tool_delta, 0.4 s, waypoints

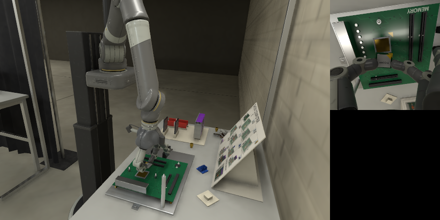R -52 485 684, -3 100 7, 48 -4 87, 26, tips 0 -27 158, 30 110 168, 0 23 161, -30 110 168. Base. Camera 566, 1 34 94, 100 -3 0

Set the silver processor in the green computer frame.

R521495522491515480485t500502499i500501500m500496498r500501500 B500500500
